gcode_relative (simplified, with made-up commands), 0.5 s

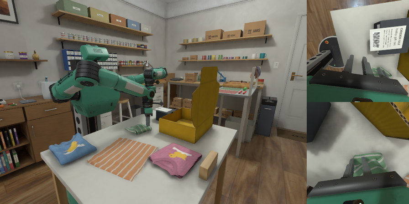R 512 87 21, 1 -1 -100, 75 -66 2, 23. L 396 241 130, -1 0 -100, 95 -30 -1, 26. Base. Camera 1094 -590 401, -60 76 -25, 78 62 0

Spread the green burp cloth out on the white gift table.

T1 G91 G1 X-0.4 Y0.2 Z-4.8
